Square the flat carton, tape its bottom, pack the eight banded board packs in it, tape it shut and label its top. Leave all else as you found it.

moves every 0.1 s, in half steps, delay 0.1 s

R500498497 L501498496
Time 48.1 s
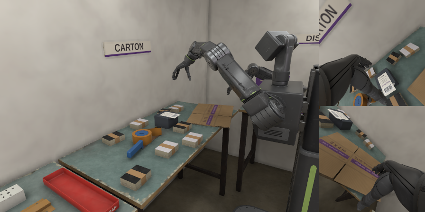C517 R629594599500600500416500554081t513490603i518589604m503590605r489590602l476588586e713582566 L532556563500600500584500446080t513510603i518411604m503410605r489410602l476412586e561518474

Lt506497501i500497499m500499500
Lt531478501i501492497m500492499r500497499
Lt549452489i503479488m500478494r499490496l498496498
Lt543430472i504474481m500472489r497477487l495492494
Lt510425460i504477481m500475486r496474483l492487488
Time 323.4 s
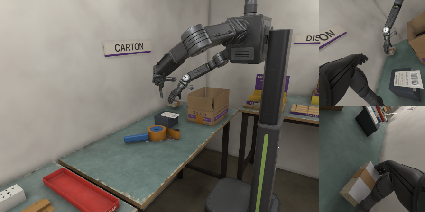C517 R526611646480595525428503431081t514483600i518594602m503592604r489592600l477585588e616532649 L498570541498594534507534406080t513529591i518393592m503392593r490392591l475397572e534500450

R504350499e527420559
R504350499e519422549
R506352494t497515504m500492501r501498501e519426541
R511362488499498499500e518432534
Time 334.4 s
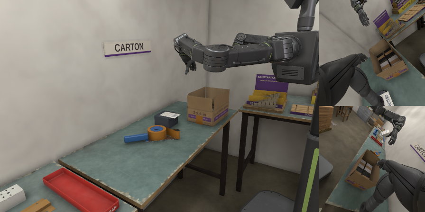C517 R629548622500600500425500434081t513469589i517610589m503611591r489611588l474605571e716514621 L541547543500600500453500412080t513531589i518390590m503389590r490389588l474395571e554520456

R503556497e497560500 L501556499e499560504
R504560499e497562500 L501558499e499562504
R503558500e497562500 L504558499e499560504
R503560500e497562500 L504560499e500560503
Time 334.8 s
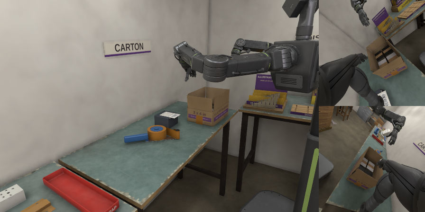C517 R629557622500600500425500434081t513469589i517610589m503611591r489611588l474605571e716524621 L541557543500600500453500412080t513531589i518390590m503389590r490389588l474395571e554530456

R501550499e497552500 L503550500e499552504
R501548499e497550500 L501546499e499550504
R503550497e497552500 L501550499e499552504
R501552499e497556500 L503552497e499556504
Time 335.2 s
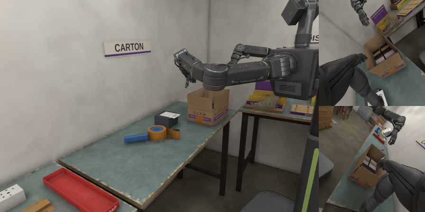C517 R629566622500600500425500434081t513469589i517610589m503611591r489611588l474605571e716533621 L541566543500600500453500412080t513531589i518390590m503389590r490389588l474395571e554538456

R501554499e497556500 L501554499e499558504
R503550500e497556500 L503550500e499558504
R503544500e497552500 L503544500e497556506
R503534500e497542500 L503534500e497544509
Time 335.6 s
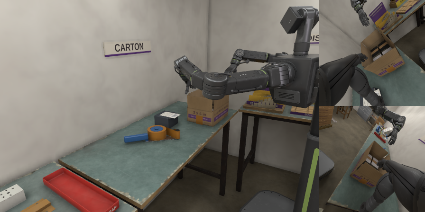C517 R629575623500600500425500434081t513469589i517610589m503611591r489611588l474605571e716542621 L541575543500600500453500412080t513531589i518390590m503389590r490389588l474395571e554548456

R501522499e497528500 L501520499e499528504
hold
L503504497
hold
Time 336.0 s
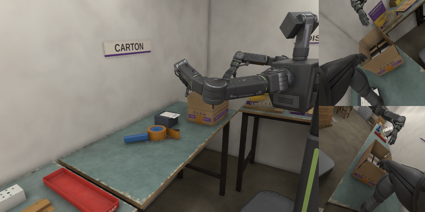C517 R629577622500600500425500434081t513469589i517610589m503611591r489611588l474605571e715545621 L541577543500600500453500412080t513531589i518390590m503389590r490389588l474395571e554551456

hold
hold
hold
R500524500e497498500 L500522503
R500544503e500502500 L500544506
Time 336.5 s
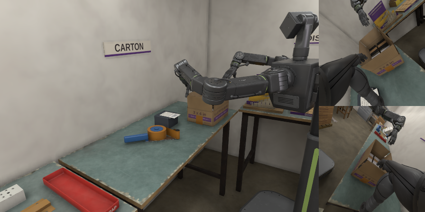C517 R629578622500600500425500434081t513469589i517610589m503611591r489611588l474605571e715545621 L541578543500600500453500412080t513531589i518390590m503389590r490389588l474395571e554551456

R500542503 L500542506
L500526503
hold
hold
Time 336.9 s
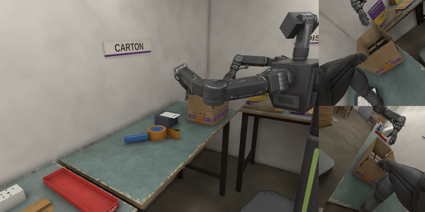C517 R629583623500600500425500434081t513469589i517610589m503611591r489611588l474605571e716545621 L541584544500600500453500412080t513531589i518390590m503389590r490389588l474395571e554552456

hold
R501500499
L514492511500492500500
L535480530500478500500
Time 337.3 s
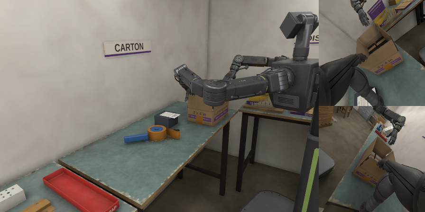C517 R629584623500600500425500434081t513469589i517610589m503611591r489611588l474605571e716545621 L541584544500600500454500411080t513531589i518390590m503389590r490389588l474395571e554552456

L558474553500462500500
L578480572500448500500
L589488583500440500500
L595492589503438500500
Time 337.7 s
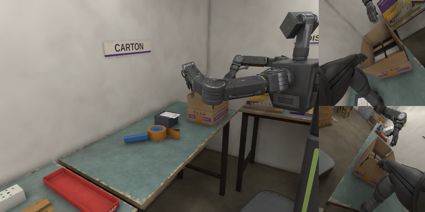C517 R629584623500600500425500434081t513469589i517610589m503611591r489611588l474605571e715545621 L552581554500600499478499402080t513531589i518390590m503389590r490389588l474395571e553552461

L596494590503436500500
L596494590503434500500
L585506585503440500500e493492605
L564526575503450500500e499492593
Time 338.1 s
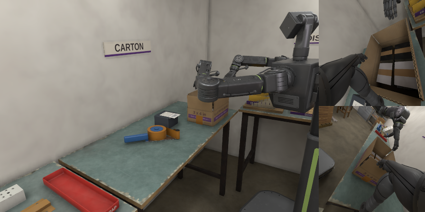C517 R629584623500600500425500434081t513469589i517610589m503611591r489611588l474605571e715545621 L567580569500600499514499401080t513531589i518390590m503389590r490389588l474395571e551552476

L528544566503466500500e503498575
L484552560503480500500e504510551
L460536550
L455498538
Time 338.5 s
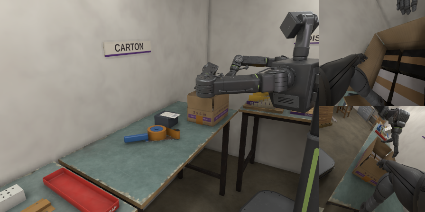C517 R629584623500600500425500434081t513469589i517610589m503611591r489611588l474605571e716545621 L568587580500600500529500404080t513531589i518390590m503389590r491389588l474395571e552552486

L463464512500504500500
L471444481500514500500r497498498
L468448447501530499500r496495497
L456470416501546499500r499499499
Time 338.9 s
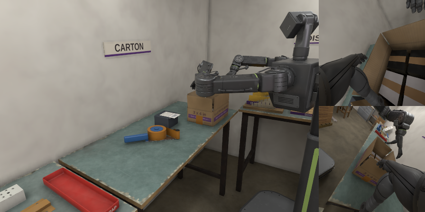C517 R629584623500600500425500434081t513469589i517610589m503611591r489611588l474605571e716545621 L562581579500600499522499402080t513531589i518390590m503389591r489389588l474395571e551550484

L443486398501556499500
L436498388501562501500
L433502385501564501500
L433504385500566500500
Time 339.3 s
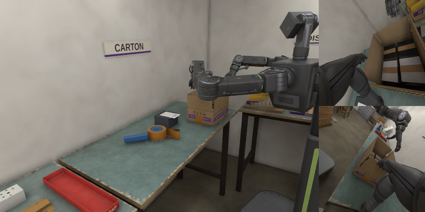C517 R629584623500600500425500434081t513469589i517610589m503611591r489611588l474605571e716545621 L552580562500600500489500401080t513531589i518390590m503389590r489389587l474395570e552551467

L436508391500562500500
L443520401500558500500
L458522423500544500500
L475516454500528500500
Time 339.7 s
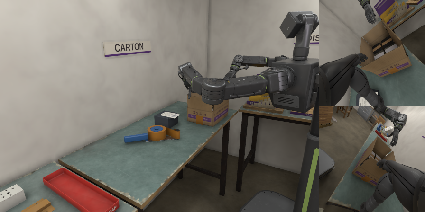C517 R629584623500600500425500434081t513469589i517610589m503611591r489611588l474605571e716545621 L543583546499600501458500409080t513531589i518390590m503389590r489389587l474395570e554552457

hold
L498502493
hold
hold
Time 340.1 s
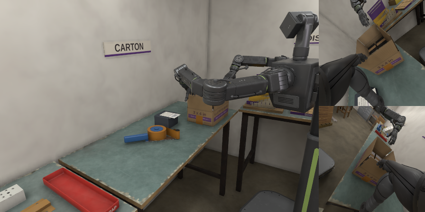C517 R629584623500600500425500434081t513469589i517610589m503611591r489611588l474605571e715545621 L541584544500600500453500412080t513531589i518390590m503389590r489389587l474395570e554552456

R501520499 L503520497
R500542500 L503542497
R500560500500498500500 L503560497
R499562499 L503562500e500508500
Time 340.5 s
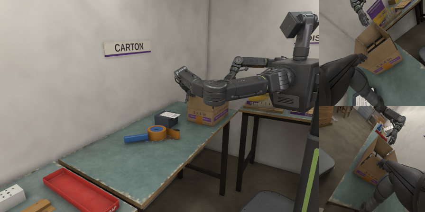C517 R628589623500600500425500433081t513469589i517610589m503611591r489611588l474605571e715548621 L541589543500600500453500412080t513531589i518390590m503389590r489389587l474395570e555553455

R493540487 L512540511500498500500
R483514475 L522514524
R474496464 L530496532
R471492458e476488502 L535492539
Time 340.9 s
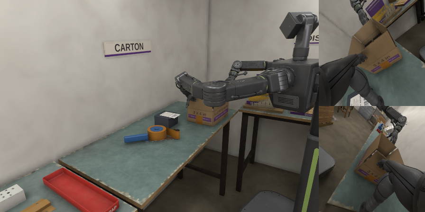C517 R626594620500600500426500433081t513469589i517610589m503611591r489611588l474605571e713550621 L544594546500600500453500412080t513531589i518390590m503389591r489389587l474395570e554554457

R469498457e477492500 L536496540
R468504458 L536502540
R469512457i501502499 L535510539i500499499
R468518458 L533516538
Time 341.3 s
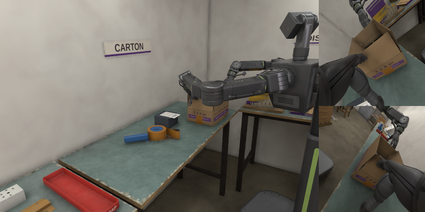C517 R621594614500600500426500433081t513469589i517607591m503610591r489611588l474605571e710549621 L549594553500600500453500412080t513531589i517392591m503389590r489389587l474395570e553555462

R471524458i501504498 L532524536i500498498
R472530462 L529528533
R475536465i501506497 L526534531i501497497
R478540468i502506496m500501500 L525538526i501497497
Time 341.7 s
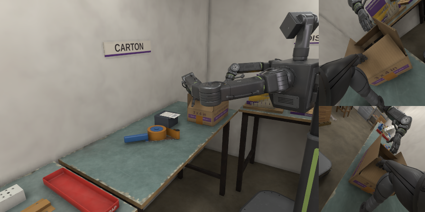C517 R616598608500600500426500433081t513469589i517608591m503610591r489611588l474605571e706551621 L554598559500600500453500412080t513531589i517391590m503390591r489389587l474395570e552557467

R483546472 L522544524i501497498
R485550478 L517548519i500500501
R488552483i499498501m501503499e482520496 L514550514
R493550487m501503499e486514497 L510546513500502500500m501498500
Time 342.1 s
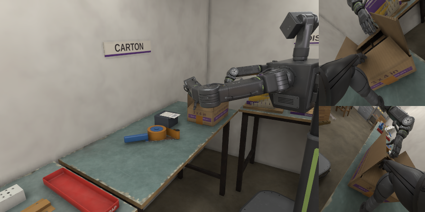C517 R613606604499600500426499433081t513469589i519612588m503610591r489611588l474605571e702555621 L556606563500600500454500411080t513531589i518389589m503390590r489389587l474395570e553560470

R497538492e489512497 L515514531500506500500
L522480552499510501500
L528450569499514501500m500500501
L534442577499516501500
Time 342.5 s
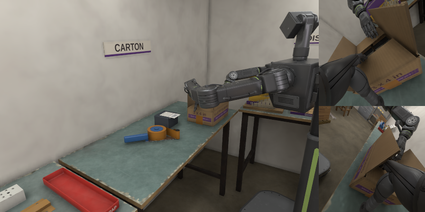C517 R612610603499600500426499433081t513469589i518611589m503613590r489611588l474605571e702556621 L559605570500600500449500414080t513531589i518389590m504388590r489389587l474395570e552561477

Rm500499501 L541452578
Rm500498502 L547468578500508500500m500501500e509492586
Ri500499501 L549492570e511498578
R503492500m500497502 L546512561e513502565
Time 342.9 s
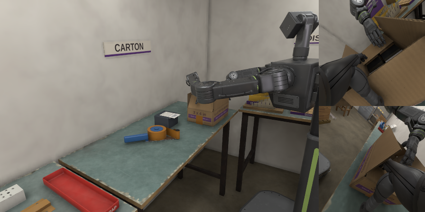C517 R612610603499600500426499433081t513469589i518611589m503613590r489611588l474605571e702556621 L566600583500600500445500417080t513531589i518389590m504389591r489389587l474395570e553559491

R503452500 L540530547
R506406497501502499500 L532540536
R522382480501508499500m500497502e527440507 L527548529
R544382457500516500500m501498502e547432503 L523548525
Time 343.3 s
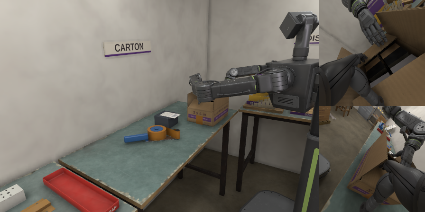C517 R613599602500600500425500434081t513469589i518610590m503610591r489611588l474605571e703551621 L571605590500600500444500417080t513532589i518389590m504389590r489389587l474395570e555561498

R567394437500524500500m500500499 L517538517
R579410424499530499500m500501499 Lt500499500
R576446426499526499500 L506512503
R562484435499520499500
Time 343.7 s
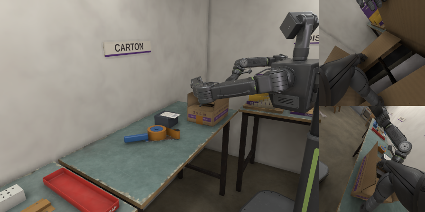C517 R624584591500600501416500446081t513469589i517610590m504610591r489611588l474605571e715541621 L573609592500600500444500417080t513532588i518389590m504389590r489389587l474395570e556564500

R544528451i501500500 Lt500499501m500501501
R528552466 Lm500501501
R505544489
R486522509
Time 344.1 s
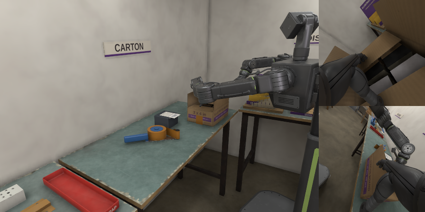C517 R630589585500600501413500450081t513469589i518610590m504610591r489611588l474605571e720543621 L573609592500600500444500417080t513531588i518389590m504389590r489389587l474395570e556564500

R472504529
R470498540e480498503 Lm500501501
R470502546l500501498 Lt500499502m500501502
R471506550l500501499
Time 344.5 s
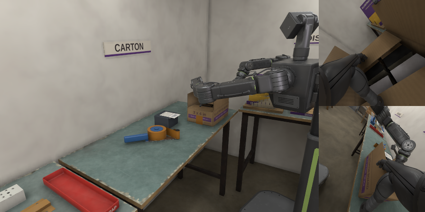C517 R625590590500600500414500449081t513469589i518610590m504610591r492611587l474605571e716543621 L573609592500600500444500417080t513531588i518389590m503389591r489389587l474395570e556564500

R471512553
R471518553r497500500 Lm500501501
R474528553r493499501
R478538548500504500500
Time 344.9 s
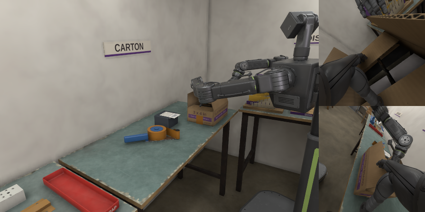C517 R621592598500600500414500448081t513469589i518610590m505611590r495613586l474605570e713546621 L573609593500600500444500417080t512531589i518389590m502388591r489389587l474395570e556564501

R485546544r491497503
R492554537r491496503 Lt502500500m502502501
R501560531r491495504e497520500
R508564527r493493506 Lm502503501
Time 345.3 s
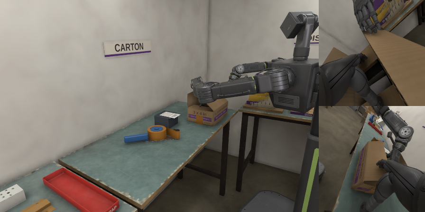C517 R619600605499600500414499449081t513469589i518610590m504611591r491615584l474605570e711550621 L573609593500600500444500417080t512531589i518389590m502388590r489389587l474395570e556564501

R513566521r493492506
R517562517r496492506 Lt502500500m502503502
R514546511m499495503r498493505
Rm499493504r499494504
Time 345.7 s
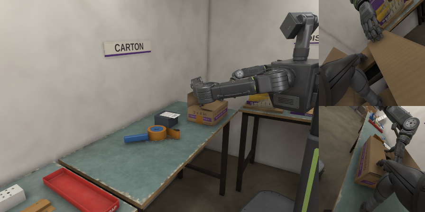C517 R620609608498600499414498450081t513469589i518613588m504616587r485610588l474605570e713553621 L573609593500600500444500417080t512531589i518389590m503389590r489389587l474395570e556564501

Ri499497502m498492505r501496503 Lm502503502
R506516503i499496503m498490506r502495504 Lt502500500
Ri499495503m498488507
Ri499495504m498487508r501495504 Lm502504502
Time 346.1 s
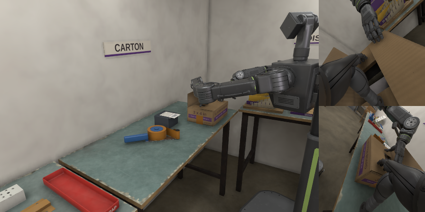C517 R620609608497600499414497450081t513469589i518613587m504617587r485611588l474605570e713554621 L573609592500600500444500417080t513531589i518389590m503389590r489389587l474395570e556564501

Ri499494504m498486508r502495503 L501476499t501495505i500507505m500507505r500506505l502505506
Ri499494505m498485509 L501426499t500490509i500512509m500512509r500511509l502510510
Ri499493505m498484509 L500378500t500488509i500512509m500512509r500511509l502505505
Ri499493505m498483509r503496503 L499348499t500491506i500505504m500505504r500505504l501504504e493430507
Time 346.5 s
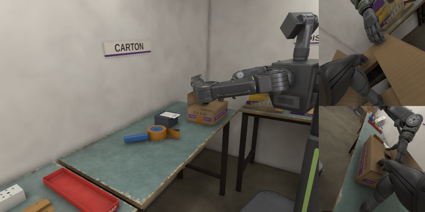C517 R620609608496600499414496450081t513469589i518612588m504616587r486610588l474605570e714554621 L573600592500600500444500417080t513523596i518399597m504399598r489398595l476403578e555560501

Ri499493505m498482509 L493360499500486500500t500496502r500504503l500502502e493430502
Ri499492505m497481509r504496503 L483394497500464500500t500495502i500507503m500503501r500502501
Ri499492506m497480510r504497502 L472434498500442500500t500506496i500502502m500502502
Rm497479510r505497502 L462460496500426500500t500502499i500501501m500502502
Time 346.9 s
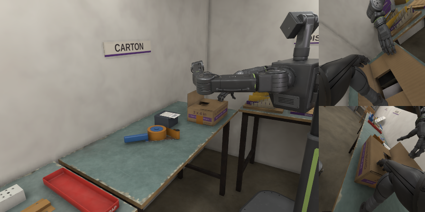C517 R620609608496600499414496450081t513469589i518611589m504614588r488610589l474605570e714554621 L571581592500600500458500409080t513518599i518405600m504402600r490402597l476405580e554550499

Rm498479510 L457474495500418500500t500495502i500502501m500501501
Ri499492505m498479510r504498501 L456482497500414500500t500479507i499511503m500506501
Rm498478510 L458490498500416500500t500500501i500499499m500501500
Rr502499500 L460502498500422500500t500505498m500499500
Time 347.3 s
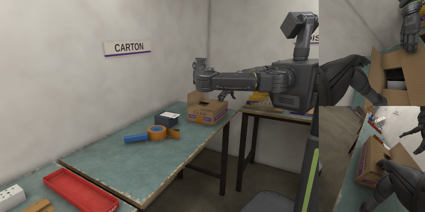C517 R620608607496600499414495450081t513469589i518610590m503614589r491609589l474605570e714554621 L563578591500600500505500400080t513509602i517410602m504405601r490402597l476405580e553546495

Rm498477510r501500500 L470526499500440500500e500496500
Ri499493505m498476510r500501500 L483560500500462500500e497514497
Rr499501500 L503564494
Rm498475511r499501499 L525542483
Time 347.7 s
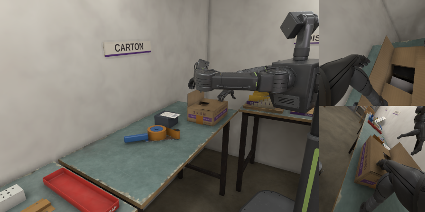C517 R620608607495600498414495450081t513469589i518610590m503613589r492610589l474605570e714554621 L559585590500600500531499405080t513518599i518403599m504403601r490402597l476405580e553547495

Rr499501499 L541512472
Rm499475510r498501499 L550500465
Rm499475510 L556500462
Ri499494504m499474510 L557506461
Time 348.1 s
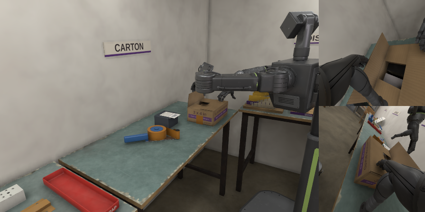C517 R620608607495600498414495450081t513469589i517609590m503612590r490611588l474605570e714554621 L566587585500600500532500405080t513518599i517401598m504403601r490402597l476405580e552548491

L556514462i501503502
Ri499494503 L554526464500502500500
Rm499474510 L549536467i503507504
L545546471i503509504
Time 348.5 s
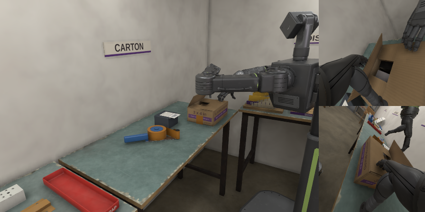C517 R620608607495600498414495449081t513469589i517609590m503612590r489611588l474605570e714554621 L574590579500600500533500405080t513518599i515397597m503401601r490402597l476405580e552550488

Rm499473510 L538550475i504510505e498516487
Ri500496503 L534554480i504510505m500502500
L520550494500498500500i504510504
L505544515500492500500i503510504m500502500
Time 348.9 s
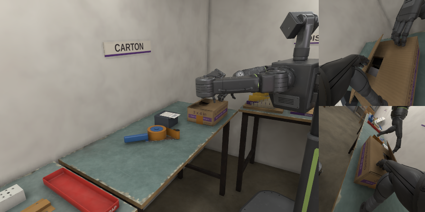C517 R620608607495600498414495450081t513469589i517609590m503612590r489611588l474605570e714554621 L579598576499600501533501406080t513518599i517401599m503402600r490402597l476405580e552553486

L492538531501488501500i503509504
Ri500497502 L488536536501488501500i502507503
R511506505m500473510 L491536530500490500500i501503501m500499500
R516482504 L493536519i500501500
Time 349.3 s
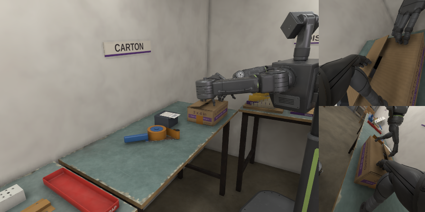C517 R620608607495600499414495450081t513469589i517609590m502612590r489611588l474605570e714554621 L578603580499600503539503408080t513518599i520410602m503403600r490402597l476405580e553556490

R531454505 L497530509i499498499
R555428503i500501499 L499520504i499496499
R558424503i500503498m501495502 Li499495498
R541448501i500504498m501518495 Li499495499
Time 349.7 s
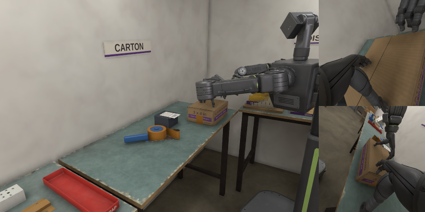C517 R627599608499600500413499450081t513469589i517608591m503587600r489611588l474605570e720550621 L578605581499600502540502408080t511519598i519407601m503402600r490402597l476405580e553557491

R520476500m501522492 Li499495499
Rm500517492 Lt502499501i499496499m501501501
Rm500509495
Lt502498501i499501500
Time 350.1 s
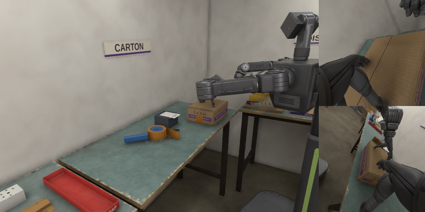C517 R630596609500600500413500450081t513469589i517610590m503609591r489611588l474605570e722548620 L577605582499600502540502408080t512520598i518402600m503403600r490402597l476405580e553557491

Lt502497501m501500502
L499514499500500500500i500501500
Lt503496502
R497500500
hold
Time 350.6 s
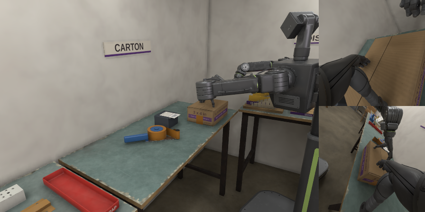C517 R630596608500600500413500450081t513469589i517610590m503611591r489611588l474605570e722548620 L577605582498600503540503408080t512520598i518403600m503402601r490402597l476405580e553558491

Lt503496502
Lt503495502
Lm501499501
hold
R504498501 L500508500t504495502
R533488512497500506500 L499466501
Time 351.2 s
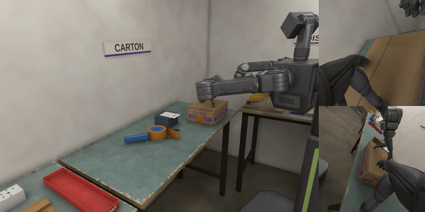C517 R629596608500600500413500450081t513469589i517610590m503611591r489611588l474605570e722548620 L577605581498600503540503408080t512520598i518403600m504402601r490402597l476405580e553557491

R565476521493500513500e577498483 L497416500t504495503
R594466529492500517500 L499376496500502500500t503495502e494434494
R607460531490502519500e574492475 L497358486503506500500t500496502m500501500e495414482
R608460529489502520500e608502454 L484366459507514501500t498501499m499501499e493424446
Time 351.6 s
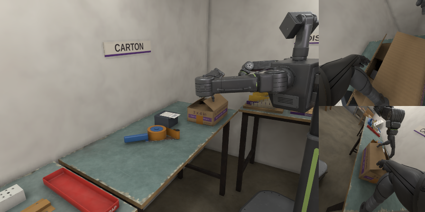C517 R641591613492600496414491450081t513469589i517610590m503611591r489611588l474605570e737547617 L577589581499600503539503408080t516515601i518403600m504402602r490402597l476405580e552549490

R607460531489502520500 L466384434513522501500t497503499e494448405
R607462531489500520500 L450402408516530501500t497504498e497478364
R605460532490500519500 L437416389521536501500e510498340
R605462532489500517500 L431422378523540502500
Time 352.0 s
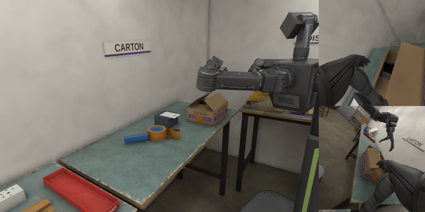C517 R658585618481598490415478452081t513469589i517610590m503611591r489611588l474605570e754548608 L570571569499599511525511404080t513518599i518403600m503403601r490402597l476405580e552543471

R605462532489500517500 L430426374523544502500
R605462532488500519500 L430426374523544502500
R607462533488500519500 L430428374526544502500
R607462533489500517500 L428428375526542502500
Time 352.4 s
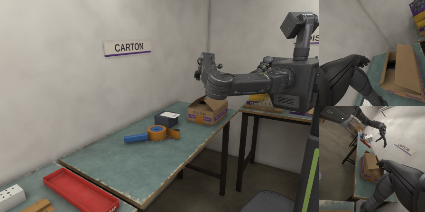C517 R675578624470594484418466454081t513469589i517610590m503611591r489611588l474605570e764548599 L559559549502597523500523403080t513519599i518403600m503403601r490402597l476405580e559544445

R601464531490500519500 L431430381526540502500
R574474521 L450448413517530503500
L472470451
hold
